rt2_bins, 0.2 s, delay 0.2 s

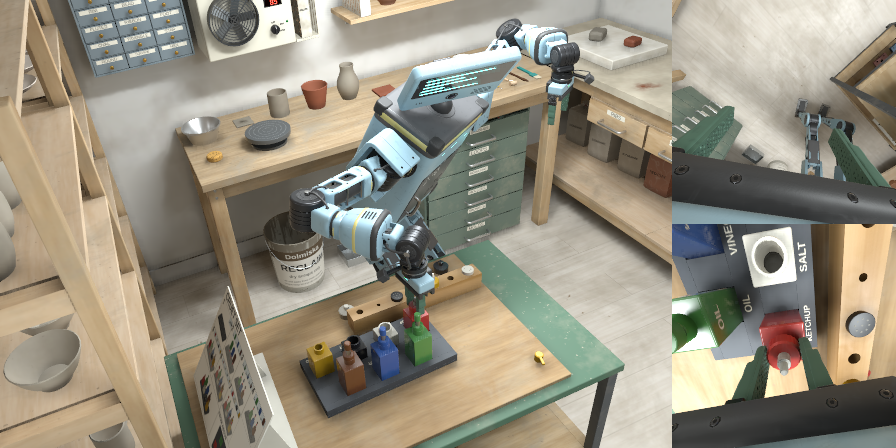R 344 -549 122, 0 1 -100, -91 41 0, 35. L 368 364 278, 0 0 -100, 0 -100 0, 110. Base. Camera 966 -1540 1238, -54 62 -58, 80 60 -10

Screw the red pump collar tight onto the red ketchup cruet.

0 128 127 128 129 127 85 186 128 128 128 128 128 128 0 128 128 128
